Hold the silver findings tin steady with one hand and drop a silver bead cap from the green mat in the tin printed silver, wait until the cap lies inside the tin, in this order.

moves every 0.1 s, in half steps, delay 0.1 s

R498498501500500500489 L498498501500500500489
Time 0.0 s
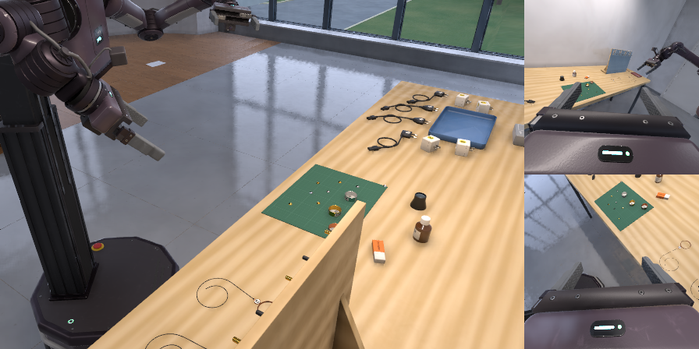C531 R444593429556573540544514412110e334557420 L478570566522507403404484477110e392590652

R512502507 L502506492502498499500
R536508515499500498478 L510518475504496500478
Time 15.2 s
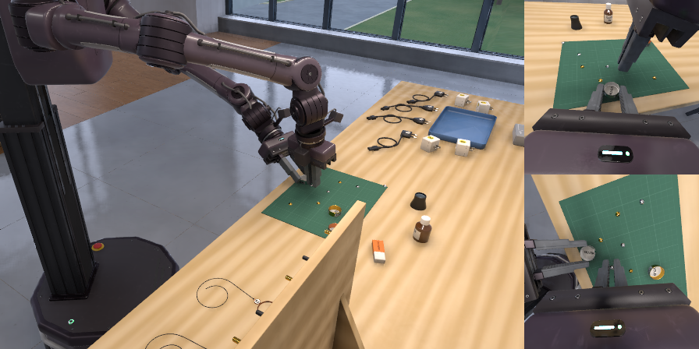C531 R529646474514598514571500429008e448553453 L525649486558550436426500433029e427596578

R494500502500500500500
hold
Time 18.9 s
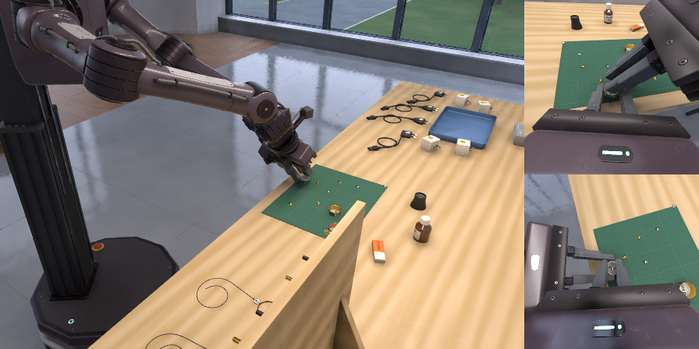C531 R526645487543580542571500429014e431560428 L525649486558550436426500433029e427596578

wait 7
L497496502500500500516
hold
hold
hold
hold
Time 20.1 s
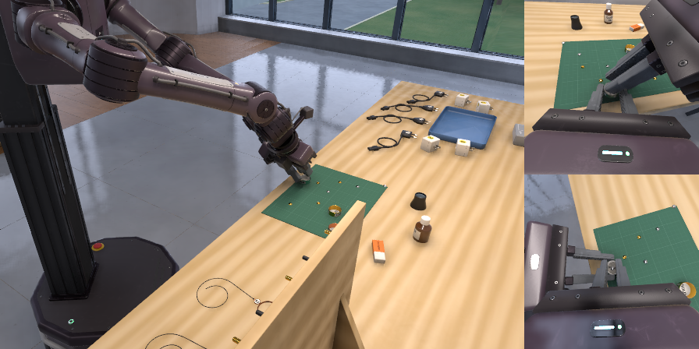C531 R526645487543580542571500429014e431560428 L525649486558550436426500433029e427596578

hold
L494496506
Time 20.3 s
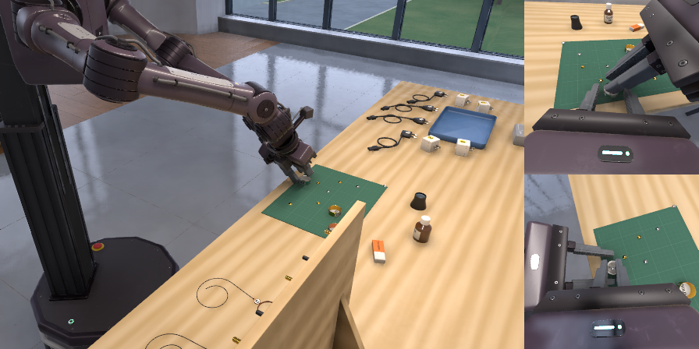C531 R526645487543580542571500429014e431560428 L525649486558550436426500433045e427596578

L485494517
R498498501500500500531 L473490529
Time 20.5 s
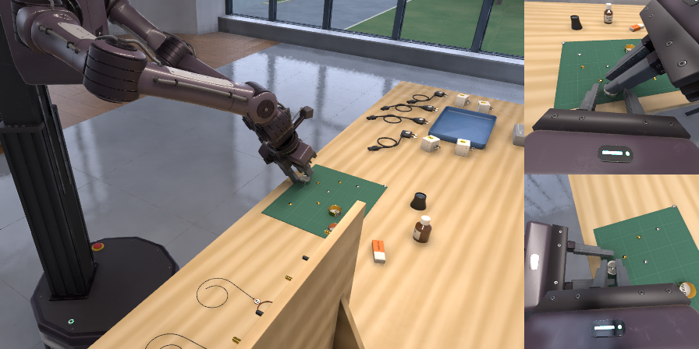C531 R526645487543580542571500429014e431560428 L525649486558550436426500433045e427596578

L460482542
L453474552e471538573
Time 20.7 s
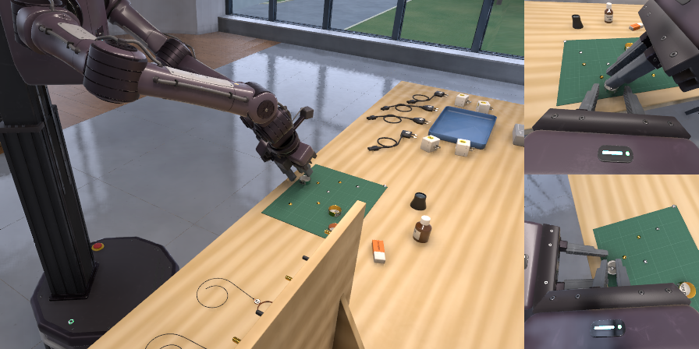C531 R526645486543580542571500429014e431560428 L522648489558550436426500433045e425599584

L449470557
L449466554
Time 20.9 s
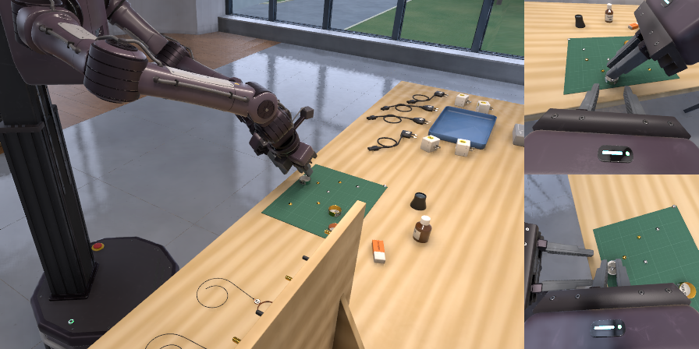C531 R526645487543580542571500429014e431560428 L517646494558550436426500433045e422604593

L453460552
R497500502 L453460549
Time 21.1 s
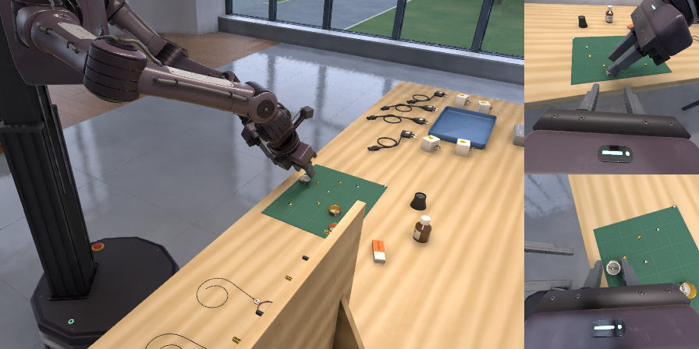C531 R526645487543580542571500429041e431560428 L511642500558550436426500433045e418606602

R498510504504500495500 L460464542
R496518505509500492500 L471472533
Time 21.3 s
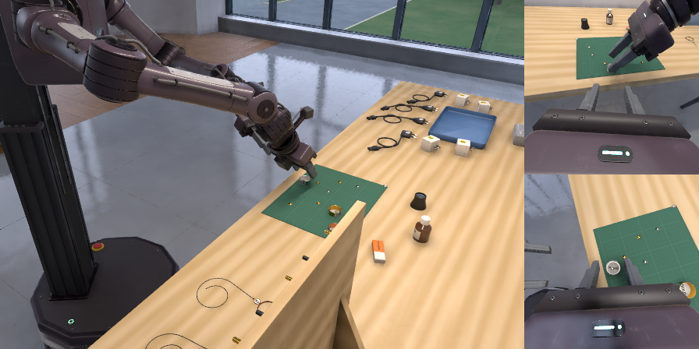C531 R526645487543580542571500429045e431560428 L506638506558550436426500433045e415608609

R497518502509500492500 L485484517
R497512502506500491500
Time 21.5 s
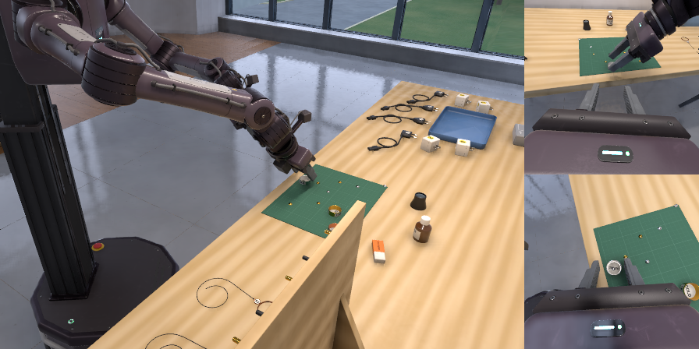C531 R525647487545577545571500429045e430562427 L503635510558550436426500433045e413608613

R499508503
R498506504502500496500
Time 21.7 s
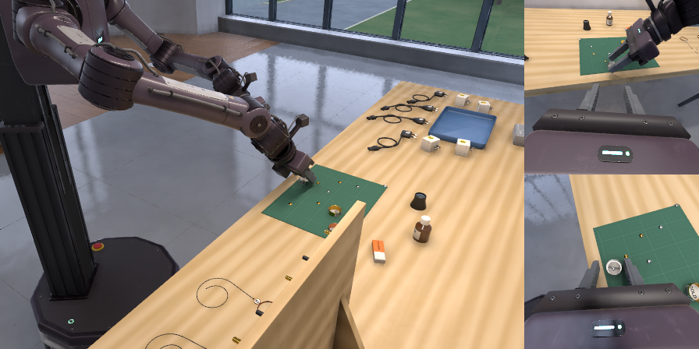C531 R525649487547575547571500429045e429563427 L503634510558550436426500433045e413608614

hold
hold
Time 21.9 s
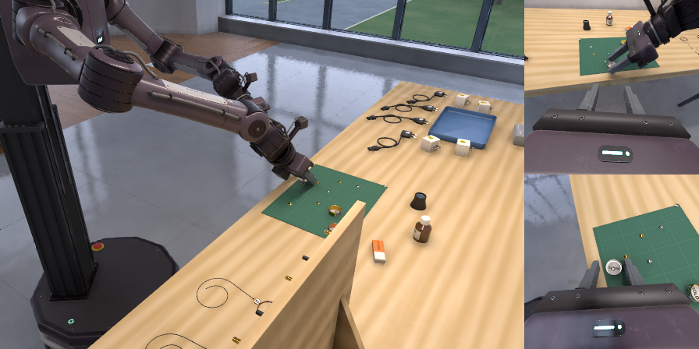C531 R526650487548574547571499429045e429564427 L503634510558550436426500433045e413608614

hold
R498498501500500500481
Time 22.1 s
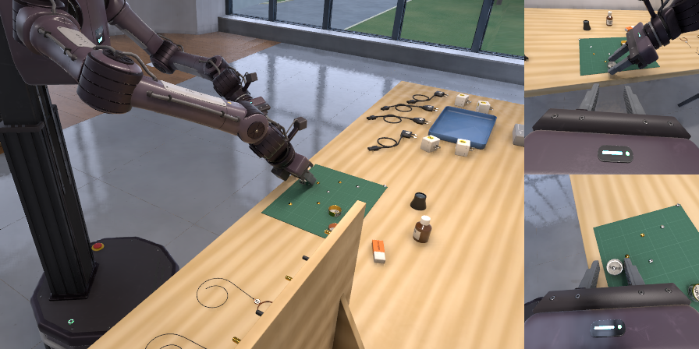C531 R525650487548573548571499429045e429564426 L503634510558550436426500433045e413608614

hold
R498498501
hold
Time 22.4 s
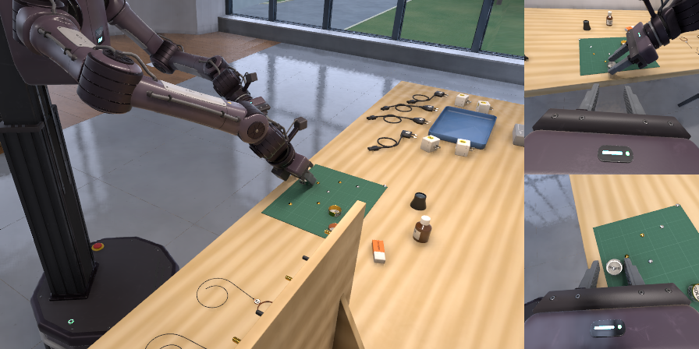C531 R525650487548573548571500429041e429564426 L503634510558550436426500433045e413608614

hold
hold
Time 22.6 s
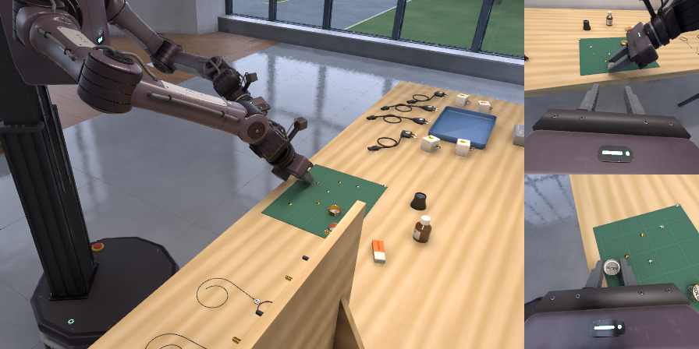C531 R525650487548573548571500429029e429564427 L503634510558550436426500433045e413608614

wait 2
R497484502
R500472500
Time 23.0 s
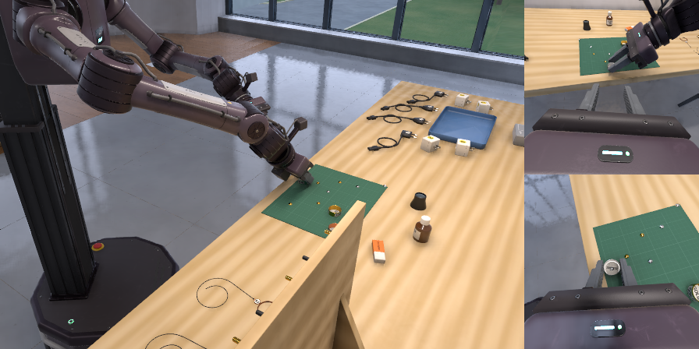C531 R525650487548574548571500429029e429564427 L503634510558550436426500433045e413608614

R516466488500506500500
R534466471500514500500
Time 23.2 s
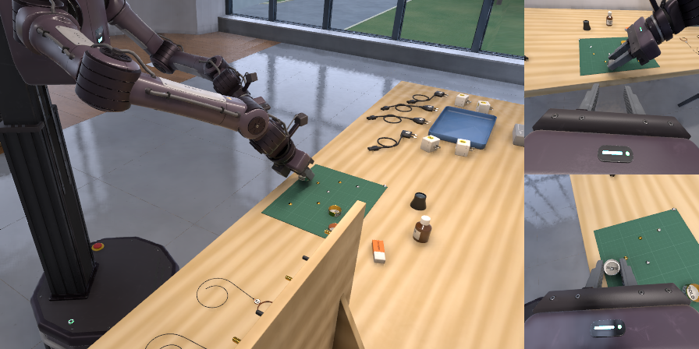C531 R526646487549573547570500429029e429563426 L503634510558550436426500433045e413608614

R553472457500520500500
R565484446500522500500
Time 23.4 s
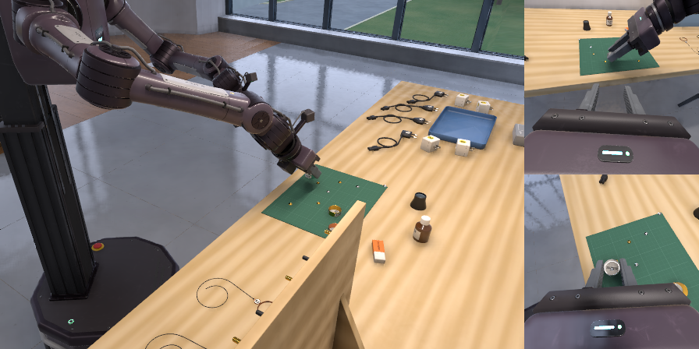C531 R531643483551573544565500424029e429562426 L503634510558550436426500433045e413608614

R571492440500522500500
R569498441499522498500
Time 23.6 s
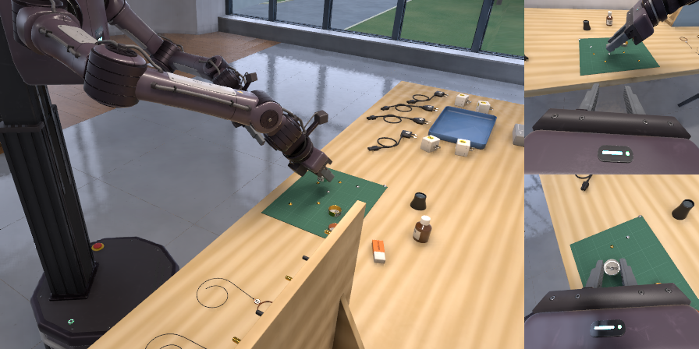C531 R539642476555573540559500419029e431562428 L503634510558550436426500433045e413608614

R563504446499522498500
R553512454499520498500
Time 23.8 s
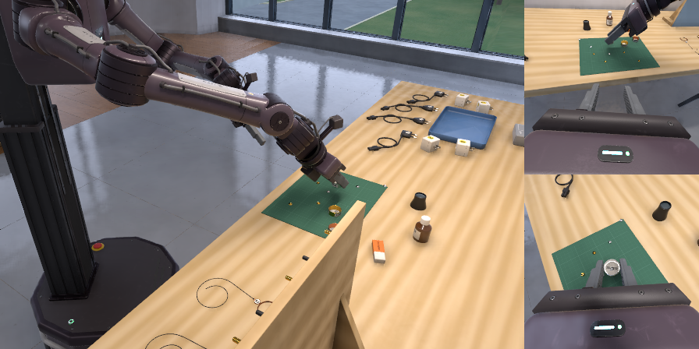C531 R547642469558573535552500415029e435563432 L503634510558550436426500433045e413608614

R538518466499516498500
R524522478500512500500
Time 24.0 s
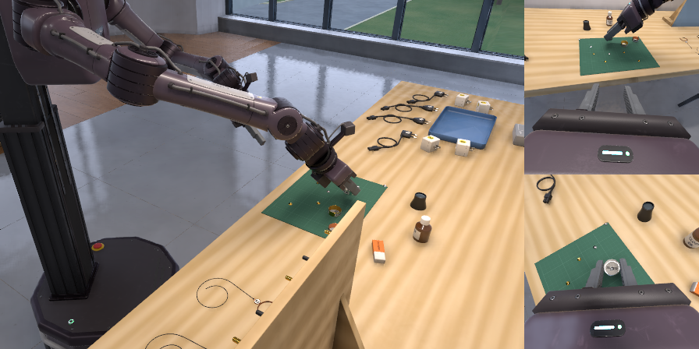C531 R553644465561573531546500411029e438565437 L503634510558550436426500433045e413608614

R510522489
R499520498
